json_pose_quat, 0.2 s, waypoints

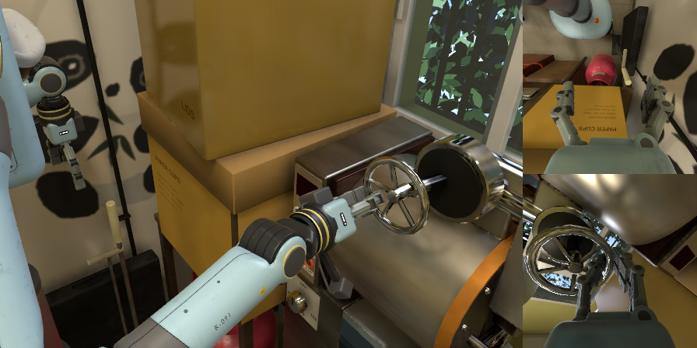R 513 -331 1182, 97 17 -18, -25 76 -61, 12. L 200 241 1033, 0 0 -100, 0 100 0, 104. Camera 13 -738 1650, 48 67 -56, 81 -58 0
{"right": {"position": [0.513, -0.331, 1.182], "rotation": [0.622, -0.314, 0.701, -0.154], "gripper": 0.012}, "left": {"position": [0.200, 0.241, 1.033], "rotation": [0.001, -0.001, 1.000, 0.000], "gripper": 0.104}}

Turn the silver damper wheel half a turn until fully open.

{"right": {"position": [0.515, -0.321, 1.184], "rotation": [0.639, -0.274, 0.712, -0.101], "gripper": 0.006}, "left": {"position": [0.201, 0.242, 1.033], "rotation": [0.005, 0.000, 1.000, -0.001]}}
